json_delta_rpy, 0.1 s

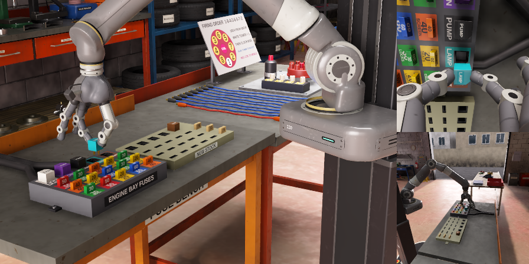R 483 -450 80, 1 -3 -100, 38 -93 3, 23, tips 0 -25 175, 30 95 176, 0 21 178, -30 98 175. Base. Camera 1146 989 563, -55 -79 -29, -82 58 -2

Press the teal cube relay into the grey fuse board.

{"arm": {"position": {"x": 3.9, "y": 2.0, "z": -4.7}, "grip": 0.05, "ring": {"ring_x": 0.0, "ring_y": -1.0, "ring_z": 0.7}}}
